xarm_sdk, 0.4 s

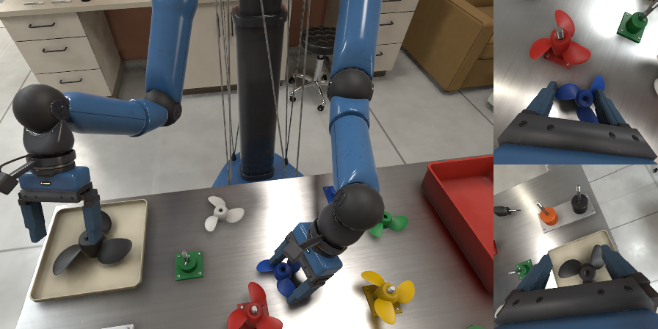R 576 -467 143, 51 -10 -86, -19 -98 0, 94. L 668 -77 27, 11 -48 -87, -97 -23 0, 72. Camera 883 -177 631, -65 8 -75, 14 99 -1
right.set_servo_cartesian([575.9, -467.1, 142.8, -179.9, -31.1, -10.9])
right.set_gripper_position(850)
left.set_servo_cartesian([668.3, -76.7, 26.9, -180.0, -29.7, -76.7])
left.set_gripper_position(649)

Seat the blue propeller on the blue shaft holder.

right.set_servo_cartesian([576.0, -467.2, 142.7, -179.9, -31.1, -10.9])
left.set_servo_cartesian([668.5, -75.9, 52.5, -180.1, -29.7, -73.7])
left.set_gripper_position(577)
